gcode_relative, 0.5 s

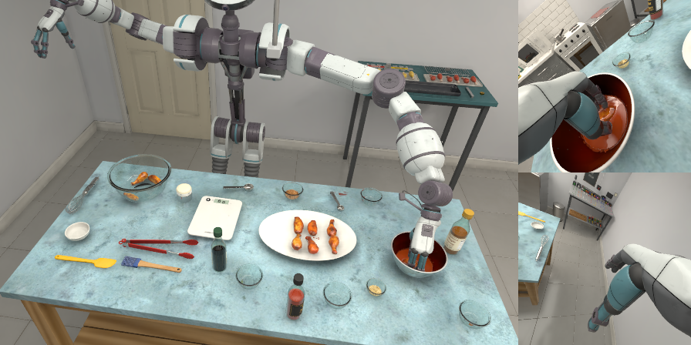R 193 -740 448, 1 0 -100, 94 -34 1, 119, tips 21 -14 152, 30 130 154, 6 130 155. L 641 818 25, -1 0 -100, -100 5 1, 31, tips 21 -32 153, 30 -83 155, 5 -83 155. Base. Camera 1605 469 1060, -78 -16 -61, -22 97 3

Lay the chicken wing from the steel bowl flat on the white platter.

T2 G91 G1 X-7.4 Y0.9 Z-0.1 A0.0 B0.0 C0.0 S14.8
T2 M100 (thumb) 0.6 -0.8 -1.1
T2 M100 (middle) 0.9 1.1 -0.8
M100 (base) -0.1 0.1 0.0
